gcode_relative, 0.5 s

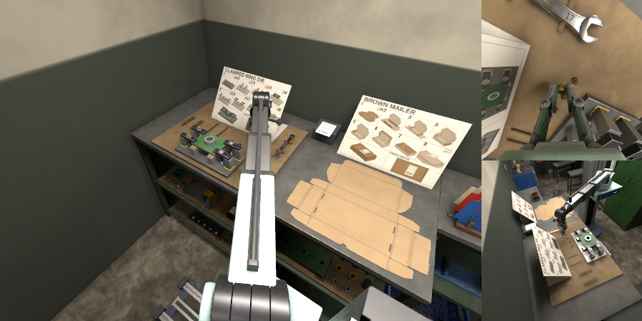R 430 -679 72, 0 0 -100, -50 87 0, 16. Base. Camera 1 102 792, 41 -59 -70, -83 -56 0

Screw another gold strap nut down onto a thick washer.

G91 G1 X39.0 Y64.0 Z38.9 A-0.2 B0.2 C35.7 S8.5
